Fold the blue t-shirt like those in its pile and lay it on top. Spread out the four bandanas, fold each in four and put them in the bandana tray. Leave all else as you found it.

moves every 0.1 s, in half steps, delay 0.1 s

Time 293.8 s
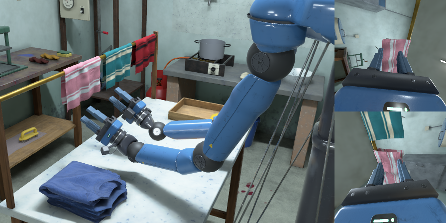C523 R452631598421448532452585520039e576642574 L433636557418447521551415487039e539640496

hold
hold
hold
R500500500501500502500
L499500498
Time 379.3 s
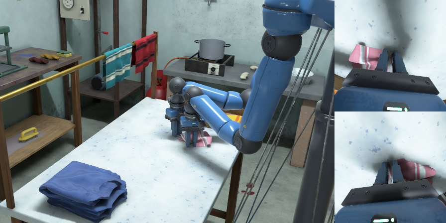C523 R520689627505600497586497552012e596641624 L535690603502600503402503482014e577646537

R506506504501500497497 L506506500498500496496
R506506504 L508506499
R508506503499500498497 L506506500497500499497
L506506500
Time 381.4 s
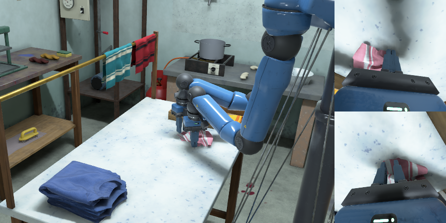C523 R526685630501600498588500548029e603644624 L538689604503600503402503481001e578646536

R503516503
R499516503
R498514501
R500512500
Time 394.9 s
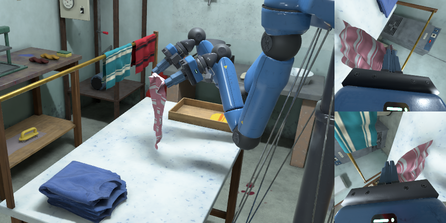C523 R491616623427565478563576516002e588637628 L504612577415548480455413480001e577645542

hold
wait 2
R495500498 L495500498499500498500
R487500495499500503500 L487498495498500496500
R477498492 L477498492500500494500
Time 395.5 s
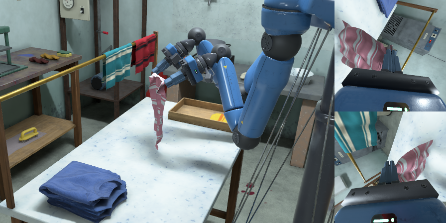C523 R491616623427565478563576516002e587637628 L504612577415549480455413480001e577645543

R469498493501500502500 L469498489498500490500
R462498492502500504500 L464498487497500488500
R459498489 L460498487496500486500
R463498489500500504500 L462498488496502486500
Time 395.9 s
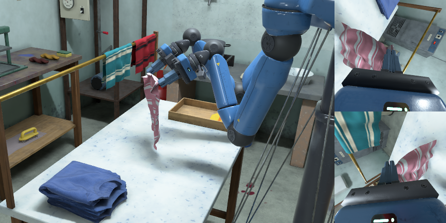C523 R484616621426563478561577517002e584635627 L497612575419554480449416481001e572643546

R468498492 L469496489498502490500
R476498495 L479496491499500492500
R485498495 L485498495
R497506499 L495506498498500496500
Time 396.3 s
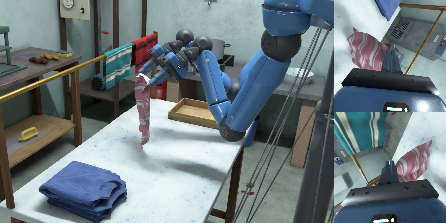C523 R477616619425562478560579517002e580633626 L490612573424561479441421483001e565641549

R505514502502500499500 L507514501
R513522505503500497500 L515522505501500497500
R519528505 L519530505502500495500
R526532506500500496500 L526534506502500495500
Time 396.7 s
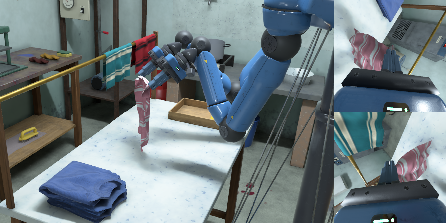C523 R478619619425563479561578517002e582634626 L491615573425563479440422483001e566641548

R534534509501500493500 L534532508502500495500
R540532512502500495500 L539530510
R542528513502500495500 L541530511501500497500
R542528513 L544528512
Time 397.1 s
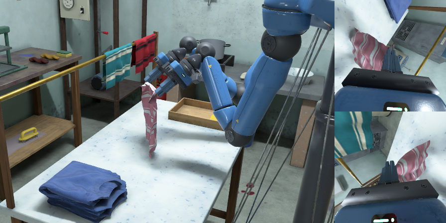C523 R485626621428566480563575518002e589638626 L498622575427566480437424482001e572643544

R541528511501500497500 L544526512504500498500
R544526512501500497500 L544526512
R545526514 L544526512504500500500
R544526512501500497500 L544526512505500502500
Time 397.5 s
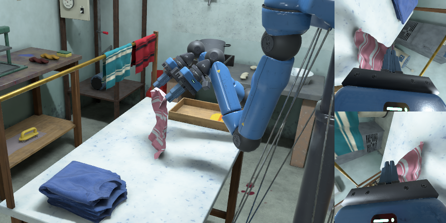C523 R494632624429568480565573519002e598642626 L507628577428566481436425481001e578645539

R543524510 L544524512505500502500
R541522511 L541524511505500502500
R538524512501502497500 L539524510504500500500
R535524511502500495500 L536524509505502496500
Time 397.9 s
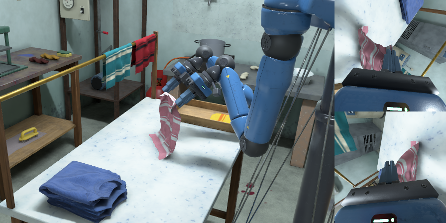C523 R505639627430569481566572519002e611645626 L518635580426566484438425477001e584647532

R534522509501500493500 L534524509508502492500
R532522510501500491500 L532522510512502488500
R530522509502500490500 L530520509515502485500
R530522509504500490500 L529522507517504484500
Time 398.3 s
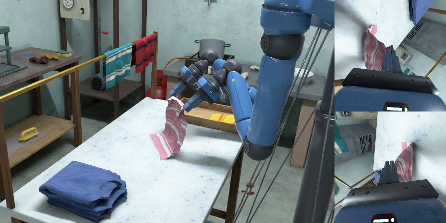C523 R512643629434572481570569520002e615646625 L525639582429570489434429474001e585647529

R530522509504500490500 L529524507518504481500
R529524507502500488500 L531522507518504481500
R529524507502500488500 L531522507516504482500
R532524510502500490500 L532524508515504483500
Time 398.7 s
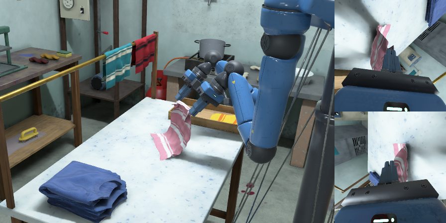C523 R518648631440578483575563521002e619647624 L532644584439579501425443467001e587647524

R532526510502500490500 L534526508513504484500
R534528509502500490500 L534528509510504483500
R535530511503502492500 L534530509507504482500
R537532511503500492500 L536532509504504479500
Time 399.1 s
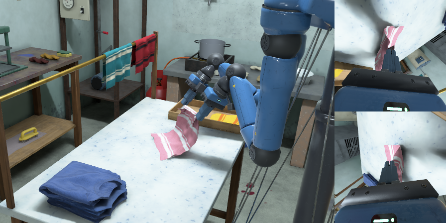C523 R526654633446582484579557522002e624647623 L539650586450586511418456464001e588647519

R537532511503500492500 L537532511501506478500
R532530510501500493500 L534530509500506480500
R530528509502500495500 L529528507499504483500
R523522508 L522522506499504487500
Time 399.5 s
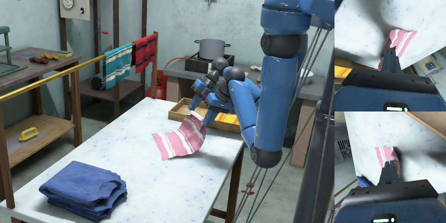C523 R535662635450586485582552523002e632647621 L548658589465593514410471467001e589647517

R515514505501500497500 L516514502498504490500
R507508501 L509506501500502494500
hold
L500500500
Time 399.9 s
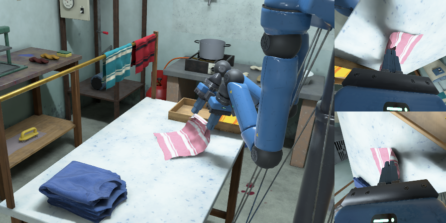C523 R537665636452586486583550523002e634647620 L551661590471595514408477469001e589647517

hold
hold
R494498500501500497500 L493500499498500501500
R487498501502500495500 L484500498497500503500
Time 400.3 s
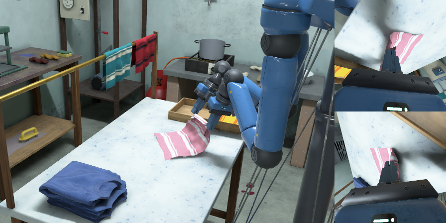C523 R537665636452587486583550523002e633647620 L550661590471595514408477469001e589647517

R479502502504500490500 L475502497495498504500
R470504502505500487500 L468506496495498504500
R465506499505500485500 L461508495495498504500
R461508501504500483500 L459510495
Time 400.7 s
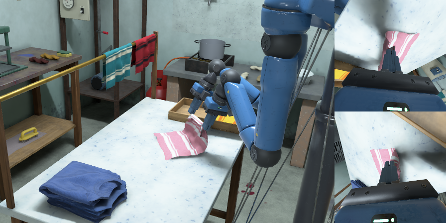C523 R532666636459590488587543525002e623647623 L544662589468594511409473469001e589647519

R459510500506500482500 L460514493496500500500
R460512497506502482500 L462518492494500496500
R462516497506500482500 L462522492494502492500
R462520497506500482500 L461526490493502488500
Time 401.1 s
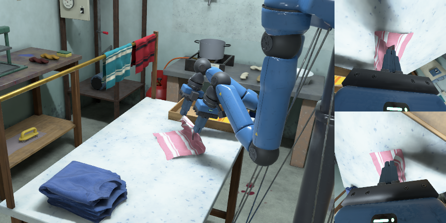C523 R524668636470595491592531525002e612646625 L536665588469595508409473469001e588647521

R464522496506500484500 L464528491491500489500
R465524495506500484500 L466528492491500489500
R470526495506500482500 L468530492495502487500
R472528496506500482500 L470532491498502486500
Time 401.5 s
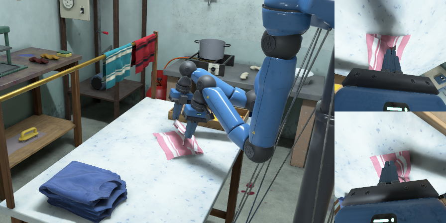C523 R516673634483598495595518527002e600643626 L528671586478597503406479472001e584647526

R474530496506500482500 L472534490499500483500
R474532496506500484500 L475534491501500482500
R479530496505500487500 L477532492501502482500
R484528498504500488500 L482530494502502484500
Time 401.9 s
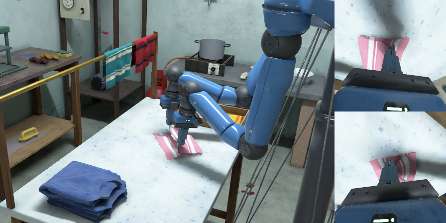C523 R510680633497600499596503527002e589638626 L522679585490599502404491473001e580647530

R488522498502500490500 L488522496501500487500
R493514499502500495500 L493516494501500491500
R497508499501500497500 L498508496500500496500
hold
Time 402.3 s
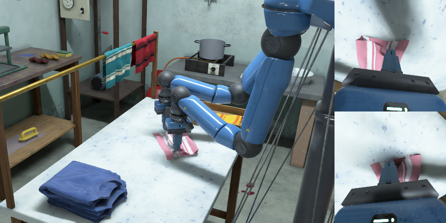C523 R507685632505600501596495527002e583635625 L518684584500600504404501473001e577646531

hold
hold
hold
hold
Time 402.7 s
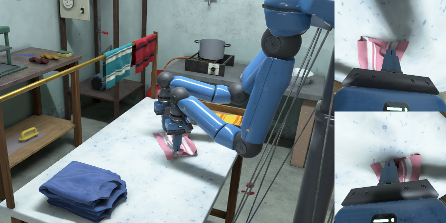C523 R507685632505600501596495527002e583635625 L518684584501600504404502473001e577646531

hold
hold
R496504500502500499500 L496502495501500497500
R488506498503500497500 L490506491500500496500
R483508496501500493500 L487508490501500493500
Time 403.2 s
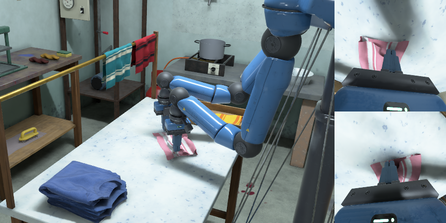C523 R506685632505600501596495527002e582635625 L518684583501600504404502473001e576646531

R481508495503500492500 L487510490503500492500
R483506496504500494500 L490510491501500493500
R486504497501500497500 L492506492500500496500
R493502499
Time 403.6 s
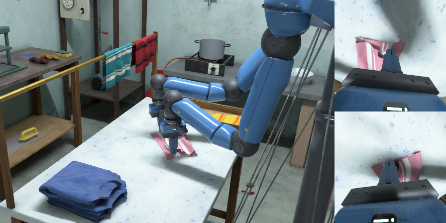C523 R502687631511599503596488527002e576630624 L515687582506600506404508473001e574646532

R498502501 L501500497499500498500
R501502502502500499500
hold
hold
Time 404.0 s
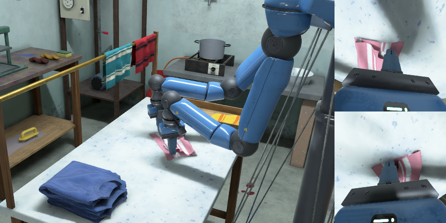C523 R501687630512599503595488527002e574629624 L514687582507600506404509473001e573646532

R499502503500500500514 L501500497500500500515
L502500499
R501500502
hold
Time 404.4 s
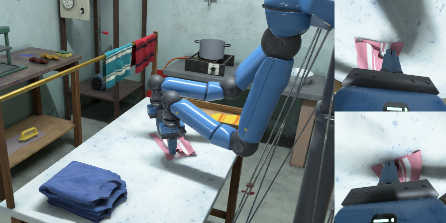C523 R501687630512599503595487527002e574629624 L514687581507600506404509473009e574646532

hold
hold
R502500499500500500510 L501498502500500500510
R499500498 L498498501
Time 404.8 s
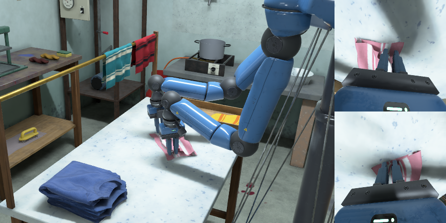C523 R501687630512599503595488527016e574629624 L515687581507600506404509473016e574646532

R494500496 L495500498
R489500494499500503500 L489502494498500501500
R484500494500500504500 L485502491497500503500
R479500491499500507500 L482502488498500505500
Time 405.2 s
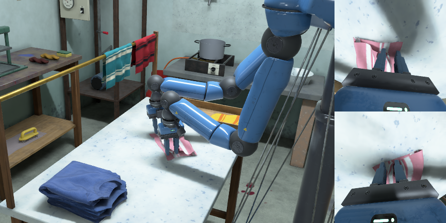C523 R500687629511599503596488527026e573628624 L513687581507600506404508473026e573646533

R474500489497500508500 L478502483500500504500
R469500489497500508500 L476500480500500504500
R466500491498500510500 L476498480498500505500
R466498492498500510500 L477496481499500507500
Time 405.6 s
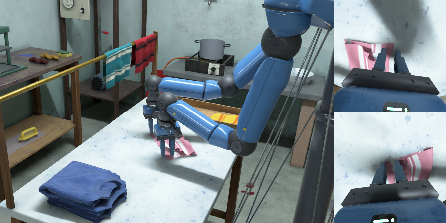C523 R494687627506600501596494527026e571626624 L509687577504600505404505473026e572646532

R473494492498500510504 L480494484499500507504
R482480494498500510500 L488482492499500507500
R494468496497500508508 L495468498498500505508
R504462498499500507500 L503462503496500506500
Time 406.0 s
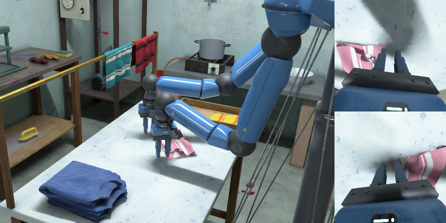C523 R488685626499600500596501527026e569625623 L504685574499600504404500473026e572646532

R511464500500500504500 L509466507497500508500
R509480501499500503500 L509480505
R503494501 L503492501
hold
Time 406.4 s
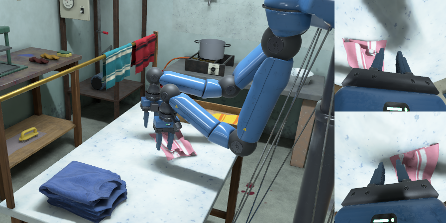C523 R490679625495600499596505527034e572627624 L505679575494600502404495473034e572646532

hold
hold
hold
hold
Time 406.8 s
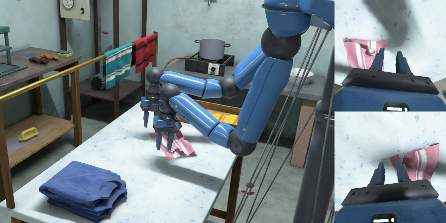C523 R489679626495600498596505527034e572627624 L505679575495600502404495473034e572646533

hold
R507498501 L507500501501498502500
R515498505500498500500 L516498506499498503500
R525498507501496502500 L526496511499498503500
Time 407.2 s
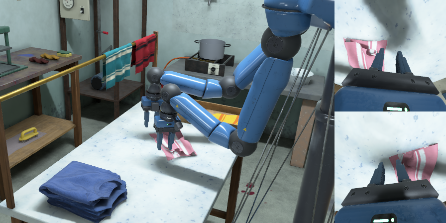C523 R490679626495600498596505527034e573628624 L506679575494600502404495472034e572646532

R532496510499496503503 L534496514500496504500
R540496512498496501500 L541496515
R543498515500496500500 L546498516499498503500
R545500514500496500500 L546500517
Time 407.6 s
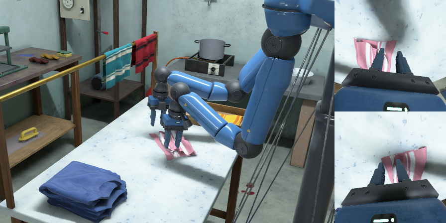C523 R498678628494600498595507531037e579633625 L514678579491600501405492471034e577646531

R547500515500496500500 L549502518500498500500
R550504516 L552502520501498497500
R555508516501498497500 L554506521503500497500
R555510516500498496500 L552508520505500496500
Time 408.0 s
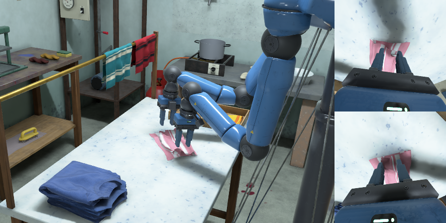C523 R511679632494600498594507533037e592639626 L527679583491600501405492469034e583647527

R547512515500498496500 L548514517504500494500
R532520510502500495500 L535520511501502493500
R520528507503500492500 L522528506501502491500
R510534504503500492500 L510534504498500490500
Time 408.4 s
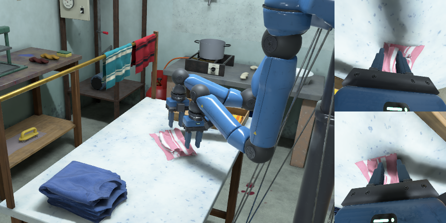C523 R518682634497600499594503533037e597641626 L535682586495600503405496470034e585647525

R504536500 L503536501495500493500
R502528499 L501530502497500497500
R500518500 L503520501
R502510499 L502508499499500498500
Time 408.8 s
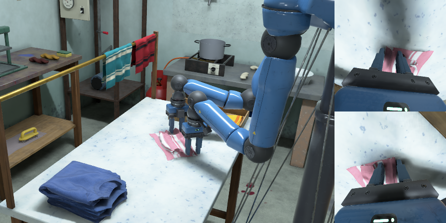C523 R519689635500600500594500534037e598642625 L536689587500600500405500470034e585647526

hold
hold
L500504500500500500500
hold
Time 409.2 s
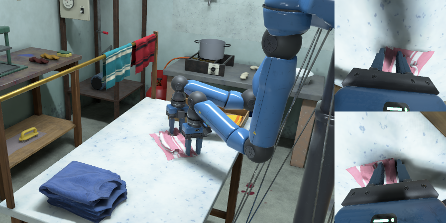C523 R519689635499600500594501534037e598642625 L536689586500600500405500470034e585647526

hold
hold
R500504500499500498494 L500504500499500498496
hold
hold
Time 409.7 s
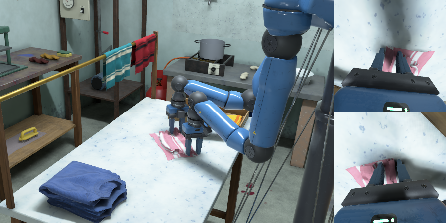C523 R519689635499600500594501533037e598642625 L536690587500600500405500470034e585647526

hold
hold
hold
R503504501501500497494 L502504499500500500494
hold
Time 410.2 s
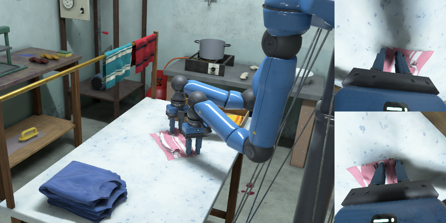C523 R519689635499600500594501534031e598642625 L536690587500600500405500470031e585647526

hold
hold
R502504499499500498495 L499504498501500497495
hold
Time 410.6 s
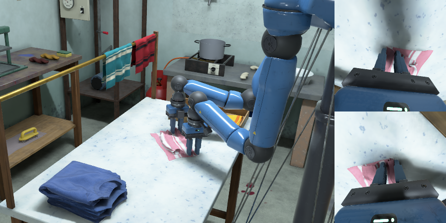C523 R519689635500600500594500534020e598642625 L536690587499600500405499470020e585647526

hold
hold
R500504500500500500494 L502504499500500500494
hold
hold
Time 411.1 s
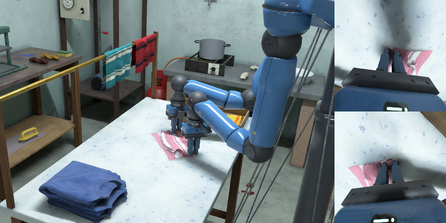C523 R519689635499600500594500534015e598642625 L536689586500600500405500469014e585647525

hold
R500504500499500498495 L500504500499500498495
hold
hold
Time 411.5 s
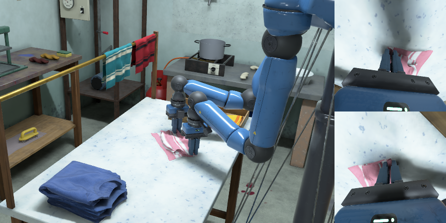C523 R519689635500600500594500534011e598642625 L536689587500600500405500469009e585647526

hold
R500504500500500500496 L499504498500502500497
hold
L500504500500500500505
hold
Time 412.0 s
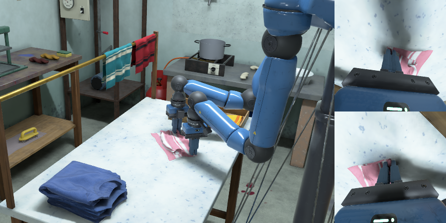C523 R519689635500600500594500534009e598642625 L536689586500600500405500470003e585647526

hold
R500504500500500500495 L499504498500500500495
hold
hold
L500504500
